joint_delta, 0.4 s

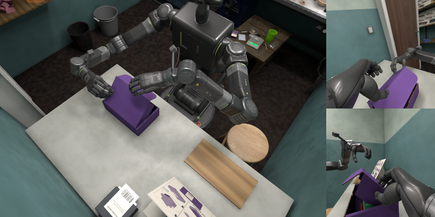R joints 69 27 -31 59 128 -80 -33, 587 -111 984, -35 80 -49, 52 60 61, 22, tips 15 31 124, 21 69 126, 4 68 125, -12 63 121, -27 64 109. L joints 97 41 -56 107 78 -63 44, 528 39 1099, 12 -50 -86, -83 43 -36, 51, tips 15 -14 124, 21 -80 125, 4 -80 125, -12 -80 121, -27 -82 110. Torso joints 190. Base. Camera 865 450 1804, -39 -32 -86, -67 74 2

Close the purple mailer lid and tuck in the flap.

R499500500501499500500498t500501500i500499500m500499500r500500500l500500500 L606391395528344336700501t500500500i500500500m500500500r500500500l500500500 B500500500
